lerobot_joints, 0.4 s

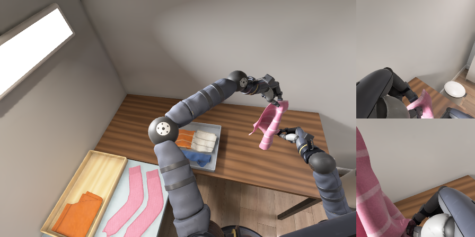R joints 28 11 -26 125 7 -84 87, 561 -44 247, 43 70 -57, 85 -52 1, 0, tips 15 42 125, 17 52 126, 6 45 63, -10 43 56, -22 41 51. L joints 119 32 -108 81 141 -42 15, 586 -1 410, -26 -56 -78, -85 52 -9, 0, tips 13 -44 122, 17 -53 124, 6 -45 63, -10 -43 56, -22 -42 51. Torso joints 670. Base. Camera 54 213 972, 58 24 -78, 21 -97 -14
{"right_j1.pos": 28.3, "right_j2.pos": 11.0, "right_j3.pos": -26.3, "right_j4.pos": 125.4, "right_j5.pos": 6.6, "right_j6.pos": -83.9, "right_j7.pos": 86.6, "right_grip.pos": 0, "right_thumb_x.pos": 15.5, "right_thumb_y.pos": 42.3, "right_thumb_z.pos": 124.5, "right_index_x.pos": 17.1, "right_index_y.pos": 51.6, "right_index_z.pos": 125.7, "right_middle_x.pos": 6.5, "right_middle_y.pos": 44.9, "right_middle_z.pos": 62.7, "right_ring_x.pos": -9.7, "right_ring_y.pos": 42.6, "right_ring_z.pos": 56.0, "right_little_x.pos": -21.8, "right_little_y.pos": 41.5, "right_little_z.pos": 50.9, "left_j1.pos": 119.0, "left_j2.pos": 31.8, "left_j3.pos": -107.8, "left_j4.pos": 81.5, "left_j5.pos": 141.1, "left_j6.pos": -42.4, "left_j7.pos": 15.0, "left_grip.pos": 0, "left_thumb_x.pos": 13.4, "left_thumb_y.pos": -43.5, "left_thumb_z.pos": 122.0, "left_index_x.pos": 17.1, "left_index_y.pos": -53.1, "left_index_z.pos": 123.6, "left_middle_x.pos": 6.4, "left_middle_y.pos": -44.6, "left_middle_z.pos": 63.2, "left_ring_x.pos": -10.4, "left_ring_y.pos": -42.9, "left_ring_z.pos": 55.9, "left_little_x.pos": -22.0, "left_little_y.pos": -41.6, "left_little_z.pos": 51.0, "t1.pos": 669.7, "forward.pos": 0.0, "left.pos": 0.0, "turn_left.pos": 0.0}

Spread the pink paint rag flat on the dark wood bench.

{"right_j1.pos": 28.3, "right_j2.pos": 11.0, "right_j3.pos": -26.3, "right_j4.pos": 125.4, "right_j5.pos": 6.6, "right_j6.pos": -83.9, "right_j7.pos": 86.6, "right_grip.pos": 0, "right_thumb_x.pos": 19.0, "right_thumb_y.pos": 73.3, "right_thumb_z.pos": 108.4, "right_index_x.pos": 22.7, "right_index_y.pos": 19.5, "right_index_z.pos": 107.9, "right_middle_x.pos": 6.5, "right_middle_y.pos": 44.2, "right_middle_z.pos": 63.3, "right_ring_x.pos": -10.2, "right_ring_y.pos": 42.2, "right_ring_z.pos": 56.1, "right_little_x.pos": -21.4, "right_little_y.pos": 41.2, "right_little_z.pos": 51.0, "left_j1.pos": 118.9, "left_j2.pos": 31.8, "left_j3.pos": -107.8, "left_j4.pos": 81.4, "left_j5.pos": 141.1, "left_j6.pos": -42.5, "left_j7.pos": 15.0, "left_grip.pos": 0, "left_thumb_x.pos": 18.8, "left_thumb_y.pos": -66.8, "left_thumb_z.pos": 110.6, "left_index_x.pos": 21.4, "left_index_y.pos": -29.7, "left_index_z.pos": 110.9, "left_middle_x.pos": 6.4, "left_middle_y.pos": -44.7, "left_middle_z.pos": 63.1, "left_ring_x.pos": -10.7, "left_ring_y.pos": -43.2, "left_ring_z.pos": 55.7, "left_little_x.pos": -21.5, "left_little_y.pos": -41.5, "left_little_z.pos": 51.2, "t1.pos": 669.7, "forward.pos": 0.0, "left.pos": 0.0, "turn_left.pos": 0.0}
